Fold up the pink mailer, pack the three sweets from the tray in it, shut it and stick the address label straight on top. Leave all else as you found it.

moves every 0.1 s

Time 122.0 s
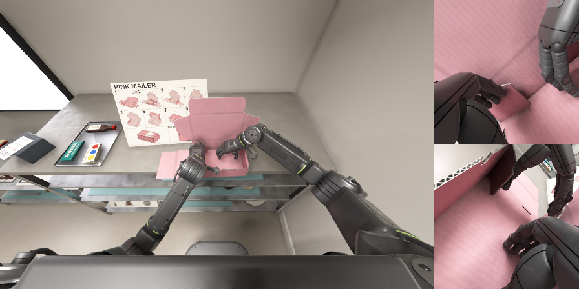C552 R511646343500600508400499505060t513504605i518576606m503575605r489577602l477577591e582602286 L479638339499596530503530405080t514504604i519411604m504412605r490411602l477413586e439629247 E500552

Rt500509500i500496500m500497500 L441497496502504500500t500500501i500499500m500504500r500502500l500502501
Rt501515499i500493500m500496500 L445496490505508500500t500501500i500499500m500499500r500499500l500499500
Rt501513500 L454497483508512500500t499505500m500498500r500498500e437484470
Rt501510500i500494500m500499500 L466497478510515501500t499506499i499501500e438479466
Rt501507500i500495500m500502500 L475497475511517501500t499505499e443474465
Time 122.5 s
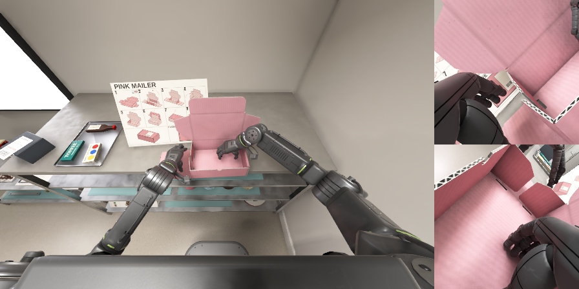C552 R511646343500600508400499505058t512504604i518576605m503572605r489577602l477577591e582602286 L461637335503593537491537408081t513509604i518410604m504411605r490410602l477412586e416624237 E500552

Rt501505500i500496500 L481497475511518501500
Rt501504500i500497500 L484498475512518500500
Rt501503500m500502500 L486498475512518500500
Ri500498501 L486499475512519500500
Rt501503501 L487499474512518501500
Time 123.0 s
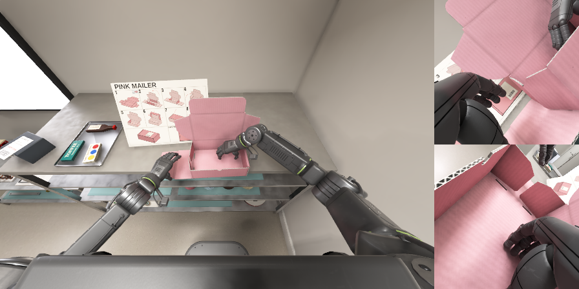C552 R511646343499600508400499505060t512503604i517576605m503574605r489577602l477577591e582602286 L453635323515584551466553423081t513511603i518411604m504411605r490410602l477412586e396611223 E500552

Rt501502501i500499501 L486500474513518500500
L489504473514513499500
L491509474516507497500
Rm500501500 L495514476517499495500
L499518480517493494500
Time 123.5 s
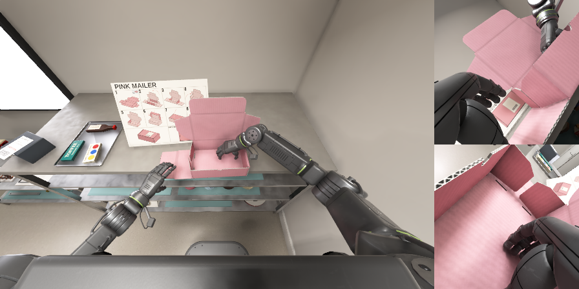C552 R511646343499600508400499505060t512502604i517575605m503575605r489577602l477577591e583602286 L449638313525570567459570441081t513510603i518410604m504411605r490410602l477412586e395604208 E500552

L502520484515488494500
Rt501502500 L505521488513485493500
L507520491511483493500
L507520493510482492500
L507520494510482492500
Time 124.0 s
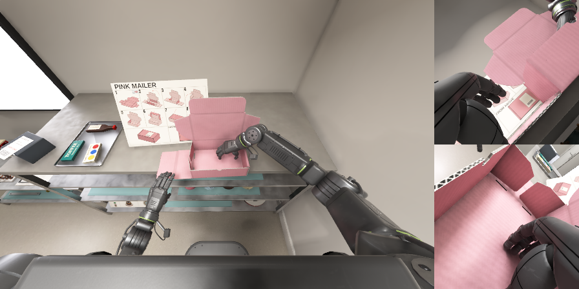C552 R511646343499600508400499505060t512503604i517576605m503575605r489577602l477577591e582602286 L451645308515554583480584449081t513510603i518411604m504411605r490410602l477412586e426614193 E500552

L507520494510483492500
L508520494510483492500
L508519494510483492500e555505507
L506516495508486494500e538504508
hold
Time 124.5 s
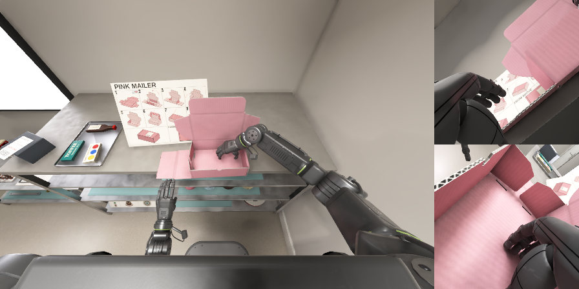C552 R511646343499600508400499505060t512503604i517576605m503575605r489577602l477577591e582602286 L453652306500541591500591459081t513510603i518411604m504411605r490410602l477412586e452617194 E500552

hold
hold
hold
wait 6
L500501501500499500500
hold
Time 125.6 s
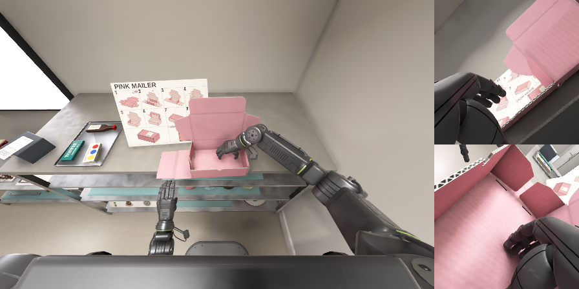C552 R511646343499600508400499505060t512503604i517576605m503575605r489577602l477577591e582602286 L453653305498540592501592460081t513510603i518411604m504411605r490410602l477412586e454617194 E500552

hold
hold
L500500502
hold
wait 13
L504515503505499500500e495508513
